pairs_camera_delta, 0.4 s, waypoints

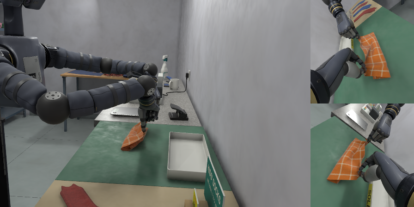R -45 98 1089, -5 96 26, 14 -25 96, 0, tips 16 40 123, 17 54 124, 6 45 62, -10 43 56, -22 42 51. L -37 48 1269, -5 98 21, -11 -21 97, 0, tips 15 -40 123, 16 -54 124, 7 -45 63, -10 -43 56, -22 -42 51. Base. Camera 435, 5 -97 -23

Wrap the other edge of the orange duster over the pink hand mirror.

R: position x=+27 y=+57 z=+12 rotation rx=-0.2 ry=+0.3 rz=-0.4 thumb thumb_x=+1 thumb_y=+6 thumb_z=-2 index index_x=+1 index_y=-7 index_z=-2 middle middle_x=+0 middle_y=+0 middle_z=+0 ring ring_x=+0 ring_y=+0 ring_z=+0 little little_x=+1 little_y=-1 little_z=+1 | L: position x=+28 y=+56 z=+13 rotation rx=+0.1 ry=-0.1 rz=-0.5 thumb thumb_x=+0 thumb_y=-9 thumb_z=-3 index index_x=+1 index_y=+8 index_z=-3 middle middle_x=+0 middle_y=+0 middle_z=+0 ring ring_x=+0 ring_y=+0 ring_z=+0 little little_x=+1 little_y=+1 little_z=+0 | base forward=+0 left=+0 turn_left=+0.0
